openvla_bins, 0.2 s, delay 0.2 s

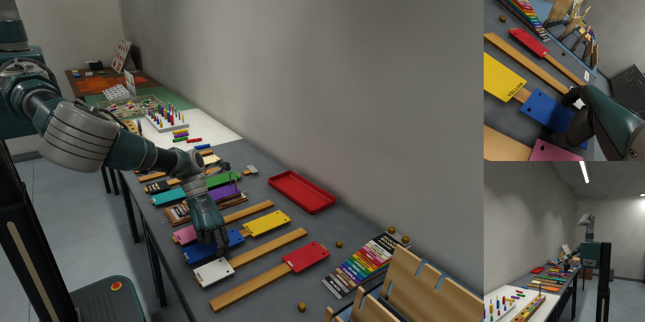R -74 219 801, 1 89 46, 52 39 -76, 63, tips 15 8 124, 24 85 125, 7 86 125, -10 40 66, -22 39 59. Base. Camera 598, 0 -88 -47

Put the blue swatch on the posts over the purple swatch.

128 128 128 128 128 128 149 128 131 128 128 124 128 128 125 128 128 128 128 128 128 128 128 128 128
